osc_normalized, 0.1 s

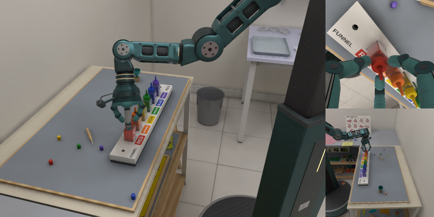R 229 474 120, 13 -5 -99, 93 -34 13, 34, tips 0 -26 153, 22 13 152, -22 13 152. Base. Camera -580 732 706, 76 -36 -54, -43 -90 -1

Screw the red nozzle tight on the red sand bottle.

[-0.007, -0.002, -0.003, -0.001, 0.001, 0.329, 0.53, 0.000, 0.000, 0.000, 0.000, 0.000, 0.000, 0.000, 0.000, 0.000, 0.000, 0.000, 0.000]
